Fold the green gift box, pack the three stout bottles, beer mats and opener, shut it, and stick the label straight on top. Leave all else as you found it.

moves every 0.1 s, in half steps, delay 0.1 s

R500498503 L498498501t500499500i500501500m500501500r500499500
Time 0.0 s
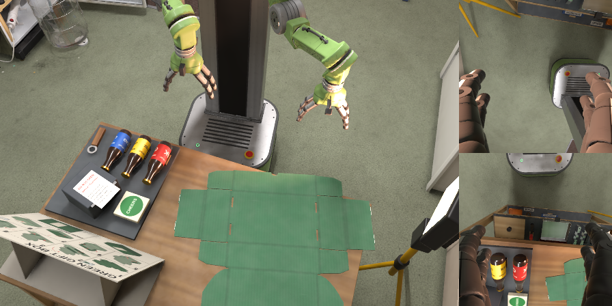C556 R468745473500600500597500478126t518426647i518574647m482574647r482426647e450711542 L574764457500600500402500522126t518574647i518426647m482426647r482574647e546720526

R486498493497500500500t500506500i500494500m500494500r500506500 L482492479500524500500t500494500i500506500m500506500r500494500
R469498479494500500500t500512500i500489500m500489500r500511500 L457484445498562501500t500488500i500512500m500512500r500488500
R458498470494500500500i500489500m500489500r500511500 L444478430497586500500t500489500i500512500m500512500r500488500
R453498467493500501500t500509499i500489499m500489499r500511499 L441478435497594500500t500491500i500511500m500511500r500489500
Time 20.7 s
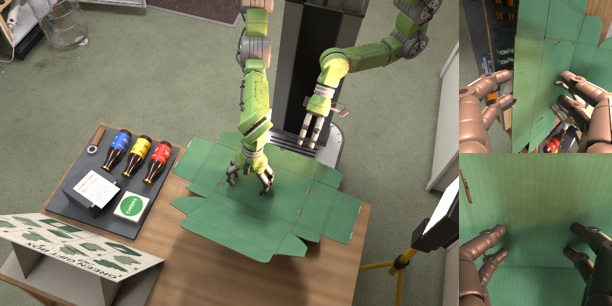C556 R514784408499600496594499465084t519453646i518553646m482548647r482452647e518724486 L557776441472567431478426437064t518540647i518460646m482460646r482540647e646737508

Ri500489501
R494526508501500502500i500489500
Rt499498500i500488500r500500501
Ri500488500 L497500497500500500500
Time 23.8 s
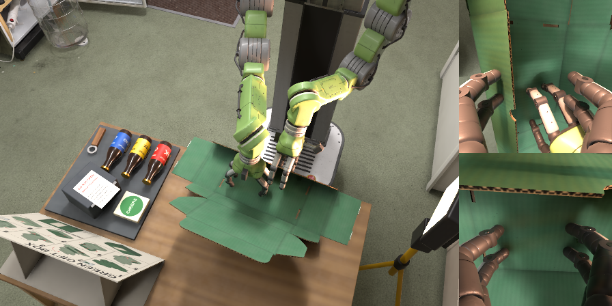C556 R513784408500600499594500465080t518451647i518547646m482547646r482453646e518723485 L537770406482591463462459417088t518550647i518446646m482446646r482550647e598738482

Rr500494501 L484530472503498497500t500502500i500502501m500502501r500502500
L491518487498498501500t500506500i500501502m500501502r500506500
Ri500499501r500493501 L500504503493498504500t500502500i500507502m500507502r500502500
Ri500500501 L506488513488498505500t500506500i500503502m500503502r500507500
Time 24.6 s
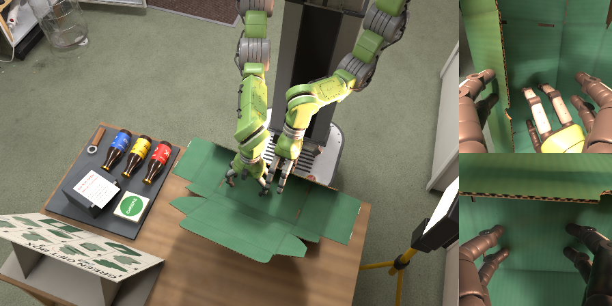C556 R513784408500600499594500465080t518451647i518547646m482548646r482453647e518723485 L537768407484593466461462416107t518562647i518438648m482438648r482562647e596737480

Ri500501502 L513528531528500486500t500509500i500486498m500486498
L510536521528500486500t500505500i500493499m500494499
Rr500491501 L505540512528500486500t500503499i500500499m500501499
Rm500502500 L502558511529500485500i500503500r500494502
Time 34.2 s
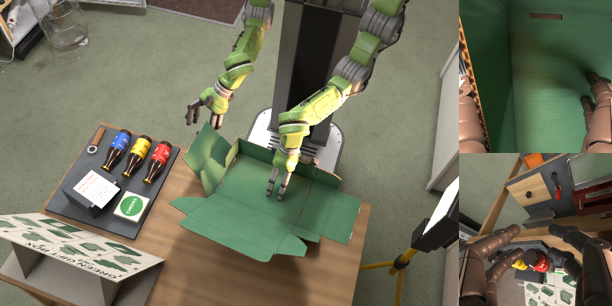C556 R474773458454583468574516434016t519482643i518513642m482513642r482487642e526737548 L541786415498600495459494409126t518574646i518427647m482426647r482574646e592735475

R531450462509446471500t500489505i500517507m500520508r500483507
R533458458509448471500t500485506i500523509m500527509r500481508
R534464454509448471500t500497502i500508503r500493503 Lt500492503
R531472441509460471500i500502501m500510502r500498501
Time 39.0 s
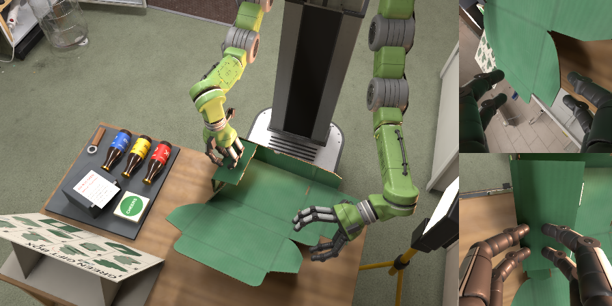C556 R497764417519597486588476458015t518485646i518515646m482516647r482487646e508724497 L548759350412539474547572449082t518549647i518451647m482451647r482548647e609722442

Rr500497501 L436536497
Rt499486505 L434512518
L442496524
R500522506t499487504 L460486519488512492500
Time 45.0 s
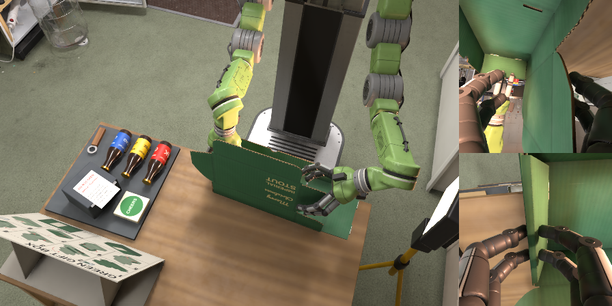C556 R495772419497599490591498459008t518486642i518510640m482510641r482487642e513726499 L551752383422561514487506401084t518550647i518450647m482450647r482550647e607725449

R491536511
R491534511503498497500
R491532511502498493500
R492532509500500494500
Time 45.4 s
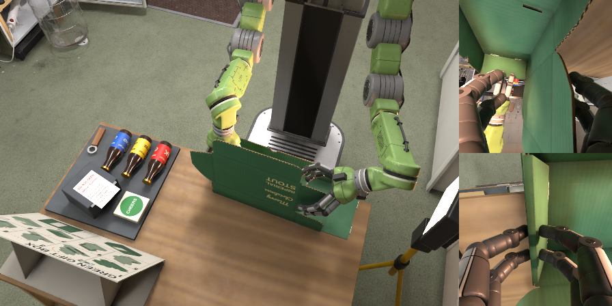C556 R494772419500599489592496460008t518487642i518511641m482510641r482487641e512726499 L551752383422561514487506401084t518550647i518450647m482450647r482550647e607725449

R492530509502500496500
R492528509502500496500
hold
R495528510
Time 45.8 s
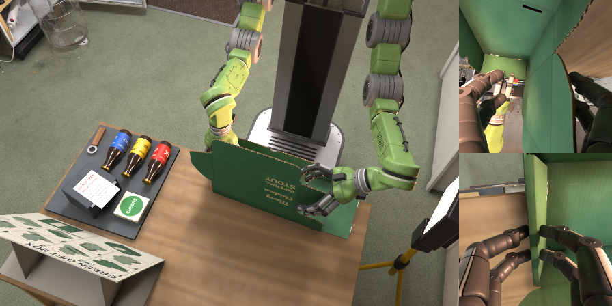C556 R494772419504599487591491460008t518487642i518511641m482511641r482488641e511727500 L550752382422561514487506401084t518550647i518450647m482450647r482550647e607725449

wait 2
R494526508t500512495i500481491m500481491r500520491
R494524508t500504499i500494498m500494498r500506498
R494522508t500499500i500500501m500500501r500500501
R495520507t500498500i500501500m500501500r500499500
R495516504t500497500i500501500m500501500r500498500
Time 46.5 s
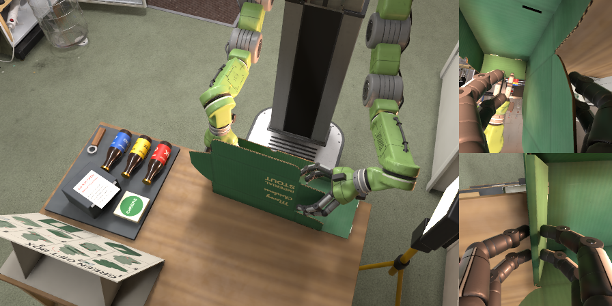C556 R494773420504599488591491460011t518486642i518514642m482513642r482487642e511727500 L550752382422561514487506401084t518550647i518450647m482450647r482550647e607725449

R497506503t500498500i500500499m500500499r500498500
R504506505504500507500t500498500
R510512505506498516500r500499500 L501498504
R513516502509498519500m500499500
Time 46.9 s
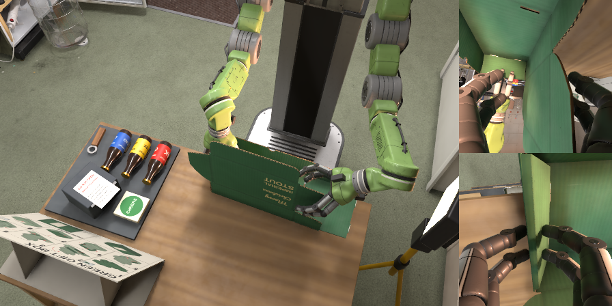C556 R493774420502599490591494460016t518483642i518515641m482515642r482484642e512727499 L550752382422561514487506401084t518550647i518450647m482450647r482550647e607725450

R514516501509500519500t500497503i500503504m500503504r500499503
R508512501t500509499i500487498m500487498r500517496
R501508504t500522492i500472488m500472488r500533485
R498502504t500527487i500466481m500466480r500539478
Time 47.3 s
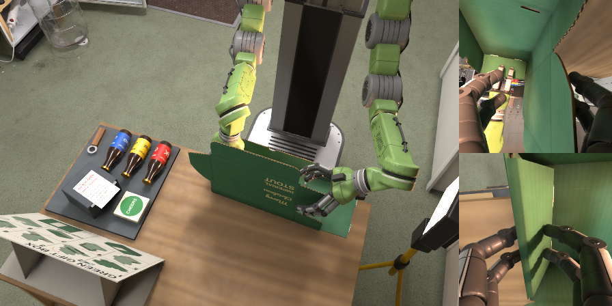C556 R495777420490599495591507460017t518482644i518515643m482514644r482483644e514727498 L550752382422561514487506401084t518550647i518450647m482450647r482550647e607725450

R498500504t500524488m500468481r500536479
R497500503t500522488i500470482
R497498503t500516491i500478487m500476486r500528483
R495496504
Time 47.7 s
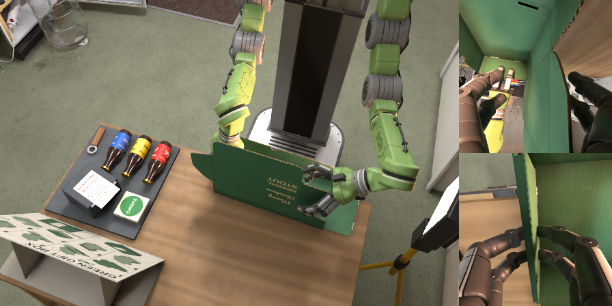C556 R495777420490599495591507460003t518488642i518507640m482508641r482489642e514727499 L550752382422561514487506401084t518550647i518450647m482450647r482550647e607725450

R495496504
Rm500475485
R495498504
R495498504
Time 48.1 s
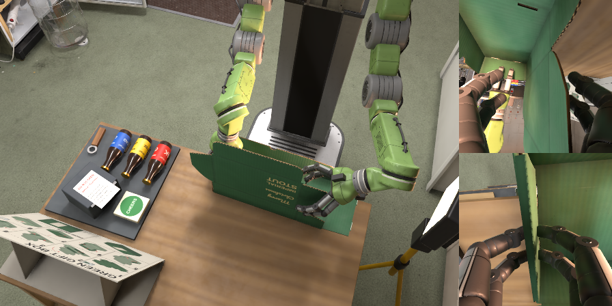C556 R494777420490599495592507460003t518488642i518507641m482508641r482489642e514727499 L550752382422561514487506401084t518550647i518450647m482450647r482550647e607725450

R495498504
hold
hold
hold
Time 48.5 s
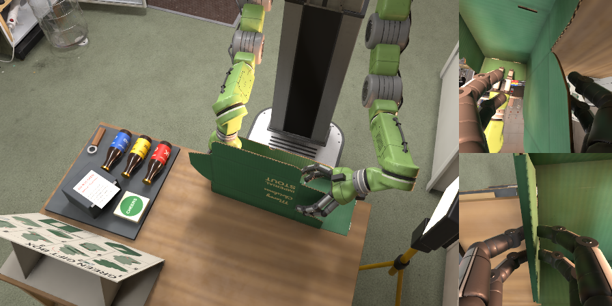C556 R493777421490599495592507460003t518488642i518507641m482508641r482489642e514727499 L550752382422561514487506401084t518550647i518450647m482450647r482550647e607725450

hold
hold
R501496504
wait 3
R501510502510500515500t500514492i500481489m500478487r500526485
R503520500518502530500t500510495i500487494m500484492r500520490
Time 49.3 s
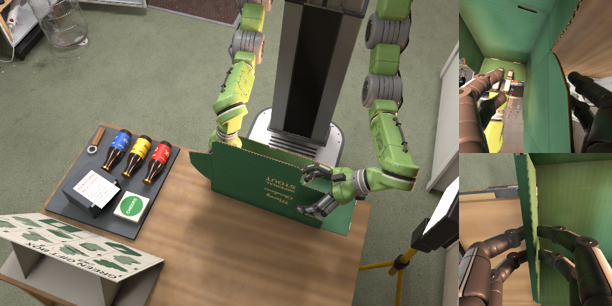C556 R493777421489599496591508460003t518488642i518507641m482508641r482489642e515727498 L550752382422561514487506401084t518550647i518450647m482450647r482550647e607725450

R504520499519502534500t500507497i500491496m500489495r500516492
R504522502518500532500t500505498i500496499m500493498r500513494
R503526503519502531500t500504498i500499501m500496500r500512495
R500528503518502530500i500501502m500499501r500512495
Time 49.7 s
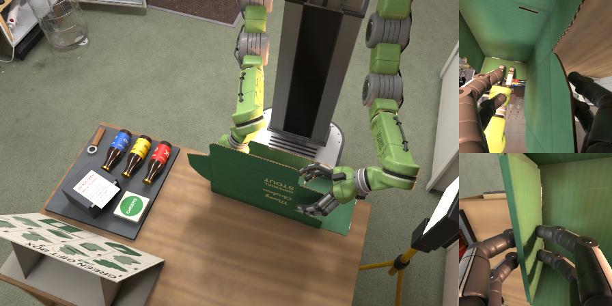C556 R494778421468594506587532462005t519486643i518506640m482507640r482486643e518725493 L550752383422561514487506401084t518550647i518450647m482450647r482550647e607725450

R498522504511500519500t500505498i500502502m500499501r500511496
R500512506t500504499m500498500
Rt500503499m500498500r500510496
Rr500509496
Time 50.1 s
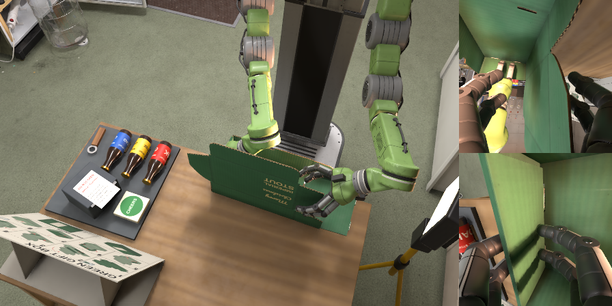C556 R493780420454588513580547464009t519485643i518510642m482510642r482486643e521724490 L550752382422561514487506401084t518550647i518450647m482450647r482550647e607725450

hold
Rt500502499m500498500r500509497
R500506506500500497500t500505498i500495498m500494498r500513495
R498502507495500486500t500514493i500483491m500482491r500525487
R498496507489500475500t500520489i500475485m500474485r500532480
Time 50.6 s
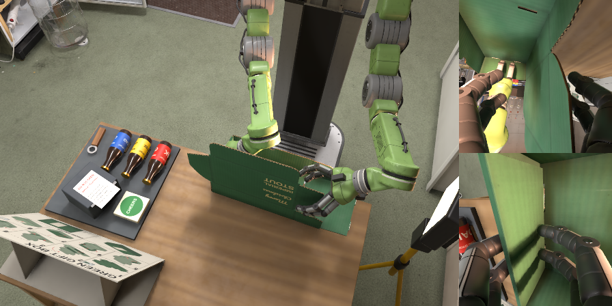C556 R493781421455588513581547464009t519485643i518510642m482510642r482486643e521724490 L550752382422561514487506401084t518550647i518450647m482450647r482550647e607725450

R497490505487500469500i500475485
R495486504484498469500t500517491i500474484m500473484r500530481
R495486504484498469500r500529483
R497486505484498469500m500473484r500528483
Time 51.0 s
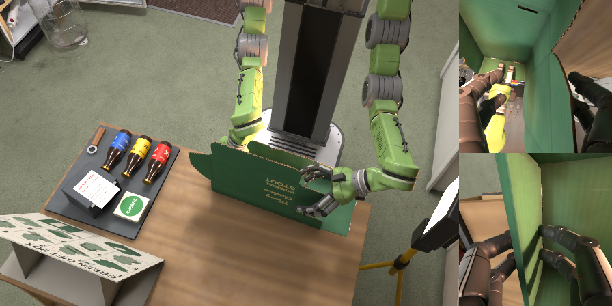C556 R493779421474597504589525461004t519489641i518509642m482510642r482490642e517726495 L550752382422561514487506401084t518550647i518450647m482450647r482550647e607725450

R497486503484498469500i500474484m500472483r500527484
R497488503486500475500
R500498503500500497500t500513493i500473482m500471481r500525485
R503508500513500521500
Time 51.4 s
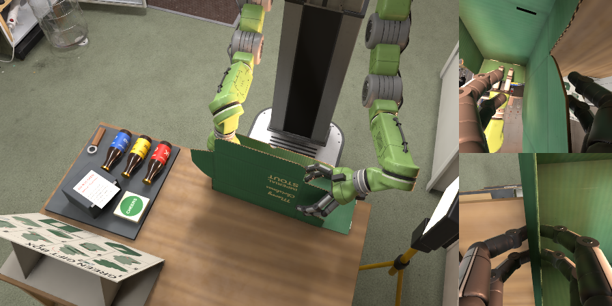C556 R493777421496600493592501461003t518490641i518510643m482511643r482492641e513728500 L550752382422561514487506401084t518550647i518450647m482450647r482550647e607725450

R504512499516502531500
R504510499516502534500
R504510502515502532500
R504510502515502529500
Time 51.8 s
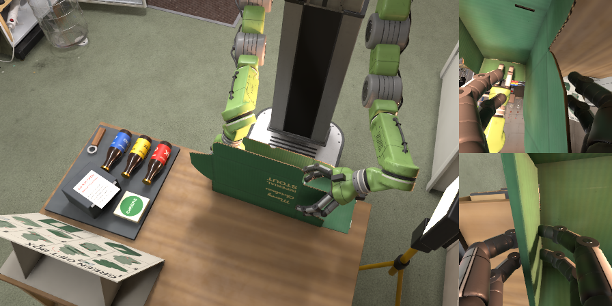C556 R493779421477597503590522461004t518489641i518509642m482510642r482491641e516727496 L550752382422561514487506401084t518550647i518450647m482450647r482550647e607725450

R501510502515502529500i500475484m500472482
R501508502514502528500t500516492i500475485m500473484r500529483
R501506502509500519500t500518491m500474485r500530481
hold
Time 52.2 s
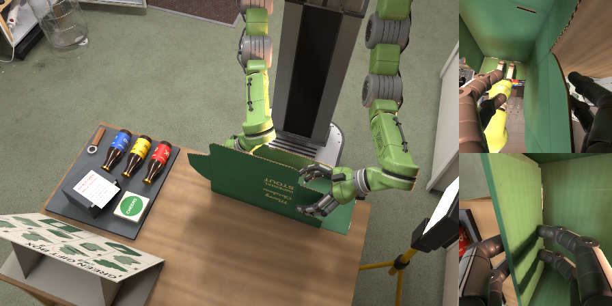C556 R493781421456589513581545464006t519486643i518508641m482509641r482487644e521725490 L550752382422561514487506401084t518550647i518450647m482450647r482550647e607725450

Ri500477487m500475486r500532480
hold
Rt500517491i500480489m500478488r500529482
Rt500512495i500486494m500485493r500523488
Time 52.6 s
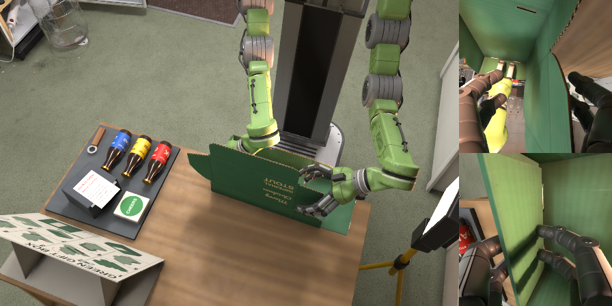C556 R493781421455589513581546464006t519486643i518508641m482509641r482487644e521725490 L550752382422561514487506401084t518550647i518450647m482450647r482550647e607725450

Rt500508496i500491497m500489496r500518491
Rt500506498i500495499m500493498r500515493
Rt500504498i500497500m500495499r500513494
Ri500499501m500497500r500511495
Rt500503498i500500501m500499500r500510495
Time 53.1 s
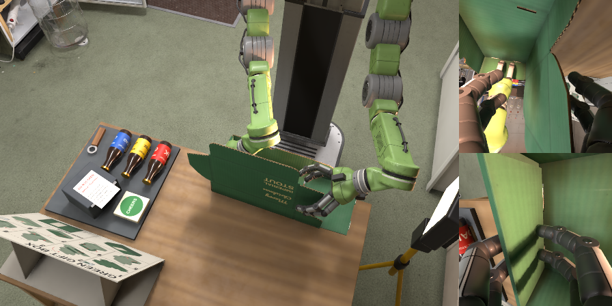C556 R493781421455588513581547464008t519485644i518509642m482509641r482486644e521725490 L550752382422561514487506401084t518550647i518450647m482450647r482550647e607725450

Rt500503499i500501501m500499501
Rt500502499m500500501r500509495
Ri500501500r500508496
Rt500501500r500508497
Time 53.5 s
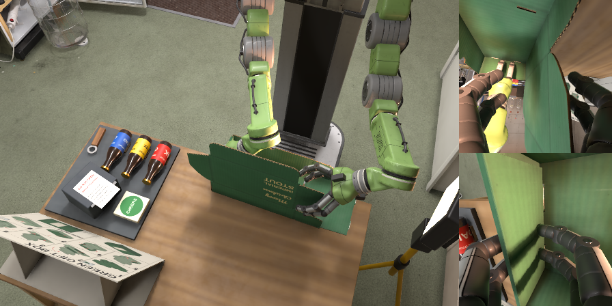C556 R493781421454588513580547464010t519485643i518510642m482511643r482486643e521725490 L550752382422561514487506401084t518550647i518450647m482450647r482550647e607725450

Rt500504499i500496499m500494498r500511496
Rt500513494i500483491m500482491r500524488
R500502503502500499500t500520489i500474484m500473483r500532480
R500506503504502502500m500473483r500532480
R500508503507502505500
R500512503509502508500i500475485m500473484r500532480
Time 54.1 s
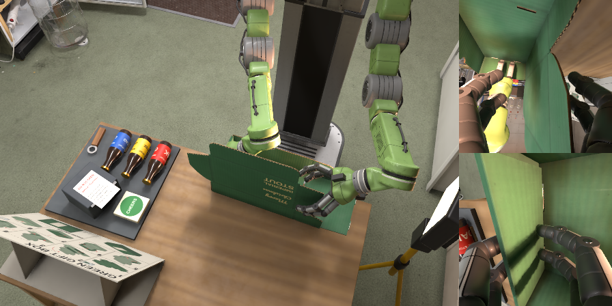C556 R493781421454588515580548464007t519486643i518509642m482510642r482487643e521724489 L550752382422561514487506401084t518550647i518450647m482450647r482550647e607725450

R500516503509502508500m500474485
Ri500476486
R498514504505502503500t500521489i500477487m500476487
hold
Ri500475485m500474485r500532481
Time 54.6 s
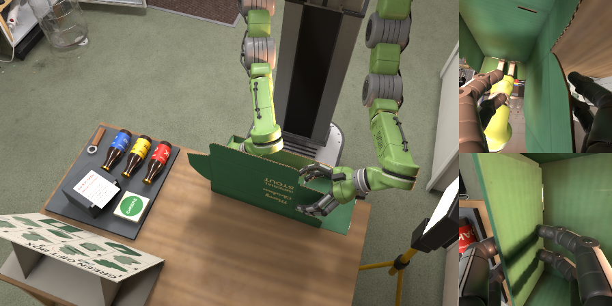C556 R494782421452586517579551466008t519485643i518508641m482509641r482486643e522723487 L550752383422561514487506401084t518550647i518450647m482450647r482550647e607725449

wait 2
R497514505500502497500 L502500509
R497514505496500490500 L506502516
R497514505497500487500 L506502519
R497514505495500488500 L506502519
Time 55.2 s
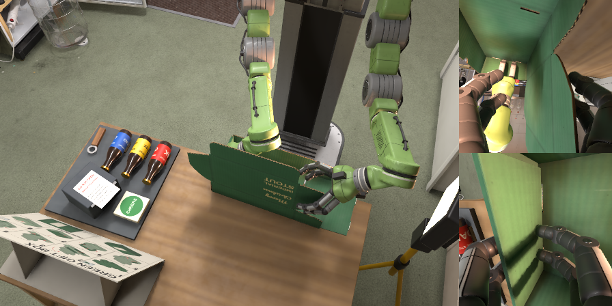C556 R494782421457589514582545465006t519485643i518507641m482508640r482486643e520724489 L551752385422561514487506401084t518550647i518450647m482450647r482550647e608726452

R497514505496500493500
hold
hold
Rt500520490i500477487m500476486
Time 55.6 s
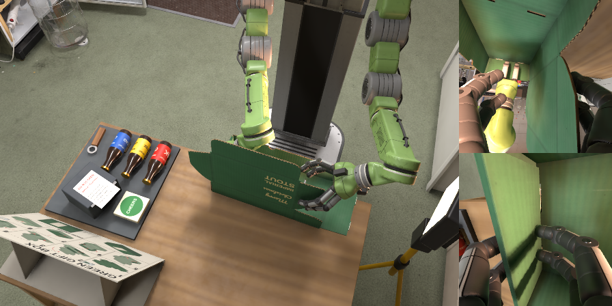C556 R494782421461592512584540464005t519485643i518507640m482507640r482486643e520725490 L552752386422561514487506401084t518550647i518450647m482450647r482550647e608727453

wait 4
L497500500
hold
hold
hold
Rt500514494i500484493m500483492r500525488 L498500504
Rt500510496i500490496m500489495r500520491 L501502507
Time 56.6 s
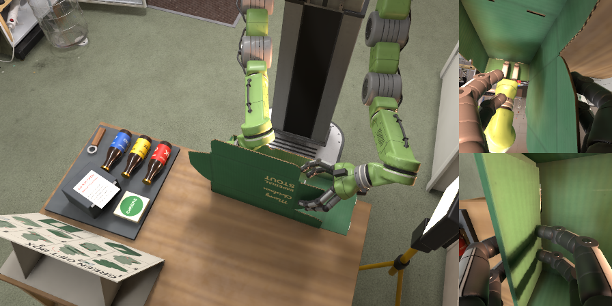C556 R494782421461591512584540464005t519485643i518507640m482507640r482486643e520725490 L552752386422561514487506401084t518550647i518450647m482450647r482550647e608727453

Rt500507498i500494498m500493498r500515494 L501502510
Rt500505498i500497499m500496499r500512495 L501502510
R497512505503500500500t500504499i500500501m500498500r500510496 L499502508
R497512505t500503499i500502502m500500501r500509497 L501502507
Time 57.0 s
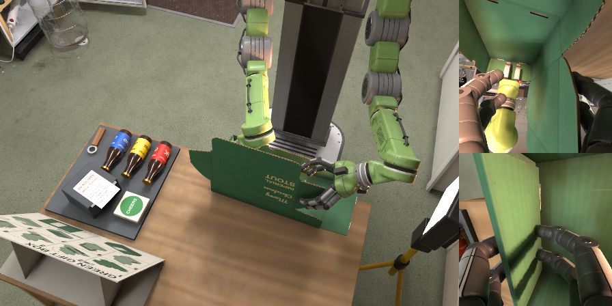C556 R494782421461591512584541464006t519485644i518507640m482508641r482485643e520725490 L552753388422561514487506401084t518550647i518450647m482450647r482550647e608728455

Rt500502499i500502502m500501501r500508497
Rt500501500r500507498
Rt499500500r500505498
Rr500504499
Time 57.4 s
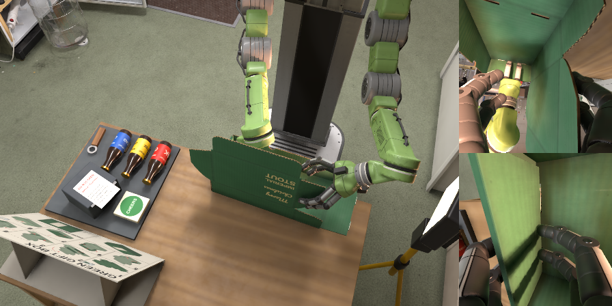C556 R493783421461591513584541464009t519485644i518510642m482510642r482486643e520725490 L553753388422561514487506401084t518550647i518450647m482450647r482550647e609728455

Rm500500501
Rr500503499
Rt501504500i500496499m500495500r500508498 L498500504
L500498506
Ri500496499
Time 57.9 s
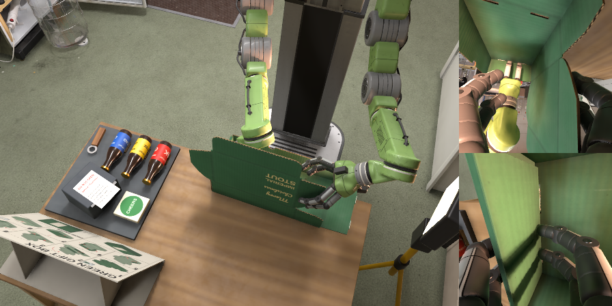C556 R493783421461591513584541464008t519485644i518509642m482510643r482486644e520725490 L553753389422561514487506401084t518550647i518450647m482450647r482550647e609728456

Rm500494498r500508498
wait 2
Rt500502500i500498500m500497499r500504499
R500500503t500501500i500501500m500500501r500500499 Lr500499500
Rt500499500m500501500r500499500
R501498504500500497500t500498500i500502500m500502500r500498500
R500490506494500487500t500497500i500503500m500503500r500498500
R497480505486498478500m500503500
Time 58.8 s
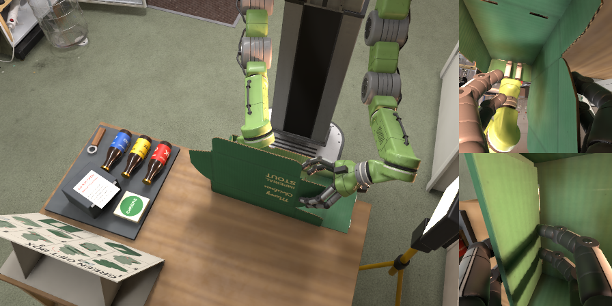C556 R493783421461591513584541464010t519483645i518510643m482511643r482484645e520725490 L553753389422561514487506401084t518550647i518450647m482450647r482550647e609728456

R495476507485496473500t500499499r500499499e481498527 Le499502498
R495476510486496472500
R494476508486498472500
R495480507486498475500i500502500m500502500
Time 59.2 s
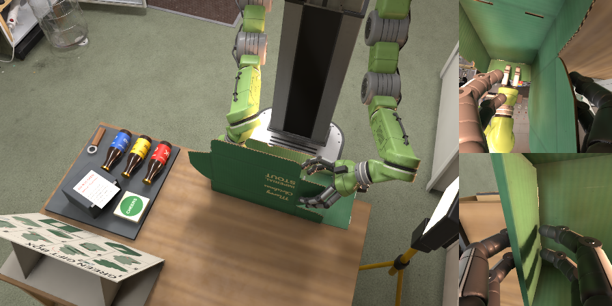C556 R493779422479598503591521463015t519481645i518512643m482513643r482483644e516726496 L553753389422561514487506401084t518550647i518450647m482450647r482550647e609729456

R497486503491498484500t500499501i500505502m500504501r500498501
Rt500498502i500507503m500506503r500497502
Rt500497502i500507503m500506503r500496502 Lr500501500
Ri500505502m500505502
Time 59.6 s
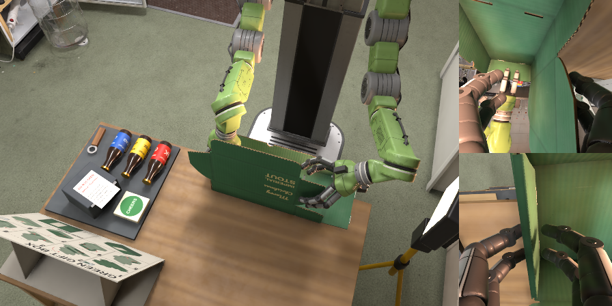C556 R493776422491600496593507463021t519480646i518517645m482518645r482481645e514726499 L553753389422561514487506401084t518550647i518450647m482450647r482550647e609729456

R500496503t500502500i500500501m500499501r500500501
R495476504496496493500t500505500i500497501m500496500r500503501
R491454502493494485500
R492442499493496480500t500504500i500496500m500496500r500505500
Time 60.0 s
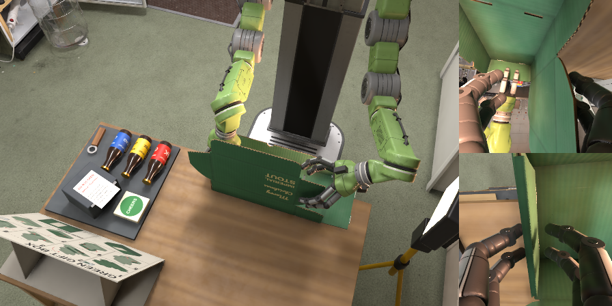C556 R492773422495600494594503465020t519482646i518518647m482518646r482481647e512725500 L553753389422561514487506401084t518550647i518450647m482450647r482550647e609729456

R499444498495498476500t500504499i500494498m500494498r500507498
R509460495493498471500t500512495i500482493m500482493r500518493
R519478494491498468500t500502499i500496499m500497499r500504499
R514500498493500477500t500497501i500503502m500504502r500497502
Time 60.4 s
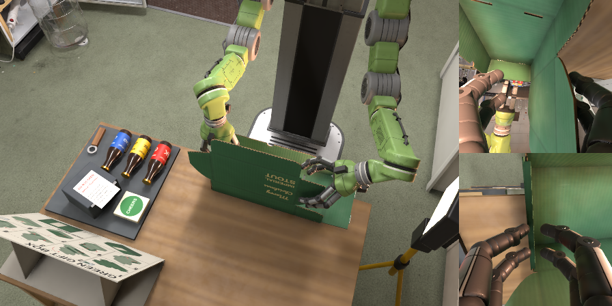C556 R494763421514598489593483467001t519490644i518508643m482507643r482492643e508722498 L553753389422561514487506401084t518550647i518450647m482450647r482550647e609729456

R506514500i500509504
R501522502
R498522501
R500518503t499497502
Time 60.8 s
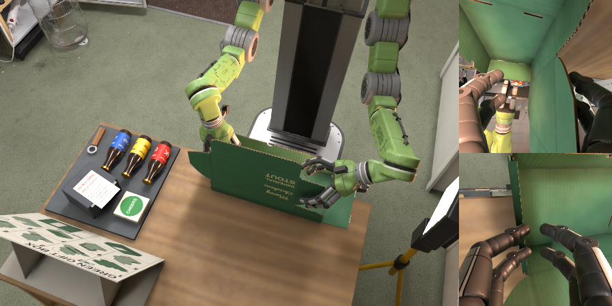C556 R495765420521597487591476467010t519488645i518514647m482514646r482487646e508724499 L553753389422561514487506401084t518550647i518450647m482450647r482550647e609729456

Rr500497501 Lr500499500
Rt499494504r500495502
R498514504t500492504r500494502
Rt500491504r500493503
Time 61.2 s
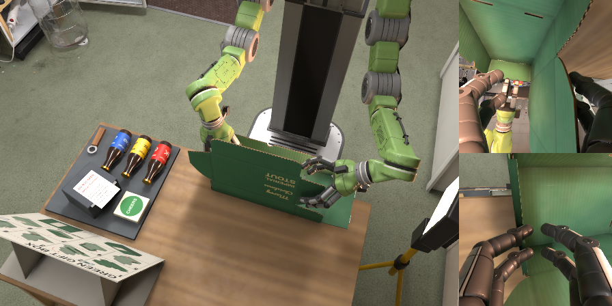C556 R496766420521597487591476467009t518490645i518515647m482515646r482489645e508724499 L553753389422561514487506401084t518550647i518450647m482450647r482550646e609729456

Rt500490504r500492503
R498512504t500487504i500502500m500502500r500490503 L496498498500498500500
R498504504t500480503i500508500m500508500r500483502 L483490480506486500500
R498494504t500472502i500513500m500513500r500475502 L467482462513474502500
